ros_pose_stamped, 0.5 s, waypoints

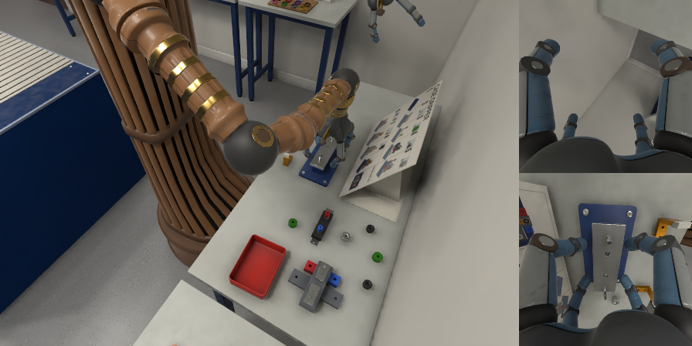R 548 39 64, -1 -1 -100, -69 73 0, 94, tips 0 -58 178, 58 1 179, 1 56 178, -57 -1 178. L 612 536 357, 52 49 -70, -40 -59 -70, 195, tips 0 110 179, 110 0 179, 0 -110 179, -110 0 179. Base. Camera 654 -721 845, -27 57 -78, 90 43 0
right_pose: {position: {x: 0.5478, y: 0.0391, z: 0.0638}, orientation: {x: 0.370, y: -0.929, z: 0.001, w: 0.008}}
right_gripper: {position: 0.0943}
right_thumb: {thumb_x: 0.0000, thumb_y: -0.0577, thumb_z: 0.1784}
right_index: {index_x: 0.0579, index_y: 0.0013, index_z: 0.1785}
right_middle: {middle_x: 0.0010, middle_y: 0.0562, middle_z: 0.1782}
right_ring: {ring_x: -0.0574, ring_y: -0.0005, ring_z: 0.1784}
left_pose: {position: {x: 0.6119, y: 0.5362, z: 0.3574}, orientation: {x: -0.872, y: 0.301, z: -0.182, w: 0.341}}
left_gripper: {position: 0.1954}
left_thumb: {thumb_x: 0.0000, thumb_y: 0.1097, thumb_z: 0.1788}
left_index: {index_x: 0.1098, index_y: 0.0000, index_z: 0.1788}
left_middle: {middle_x: 0.0000, middle_y: -0.1098, middle_z: 0.1788}
left_ring: {ring_x: -0.1098, ring_y: 0.0000, ring_z: 0.1788}
base: {forward: 0.0000, left: 0.0000, turn_left: 0.000}

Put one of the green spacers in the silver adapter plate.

right_pose: {position: {x: 0.5477, y: 0.0224, z: 0.0826}, orientation: {x: 0.370, y: -0.929, z: 0.001, w: 0.008}}
right_gripper: {position: 0.0939}
right_thumb: {thumb_x: 0.0000, thumb_y: -0.0566, thumb_z: 0.1789}
right_index: {index_x: 0.0573, index_y: 0.0007, index_z: 0.1784}
right_middle: {middle_x: 0.0003, middle_y: 0.0569, middle_z: 0.1783}
right_ring: {ring_x: -0.0567, ring_y: -0.0001, ring_z: 0.1786}
left_pose: {position: {x: 0.6120, y: 0.5363, z: 0.3573}, orientation: {x: -0.872, y: 0.301, z: -0.182, w: 0.341}}
base: {forward: 0.0001, left: 0.0001, turn_left: 0.000}
